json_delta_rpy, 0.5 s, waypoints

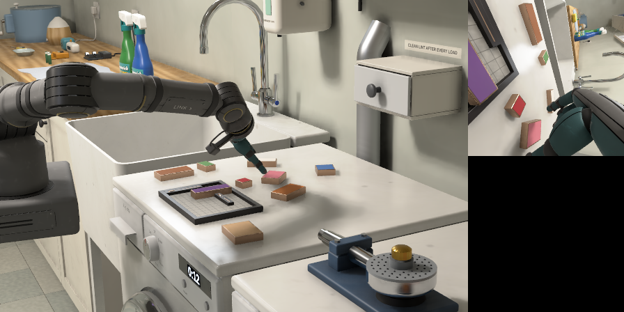R 561 -22 905, 53 4 -85, -3 100 3, 57, tips 13 -9 104, 12 85 105, 5 37 61. Base. Camera 127 -1579 1373, 23 93 -27, 97 -25 -4

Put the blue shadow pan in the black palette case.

{"arm": {"position": {"x": 163.4, "y": 43.4, "z": -15.1}, "rotation": {"roll": -1.1, "pitch": -4.5, "yaw": -13.8}, "grip": 0.70, "thumb": {"thumb_x": -0.3, "thumb_y": 0.7, "thumb_z": 0.7}, "index": {"index_x": 0.1, "index_y": 0.7, "index_z": -0.2}, "middle": {"middle_x": 0.0, "middle_y": 0.1, "middle_z": 0.2}}, "base": {"forward": -0.2, "left": 0.0, "turn_left": 0.0}}
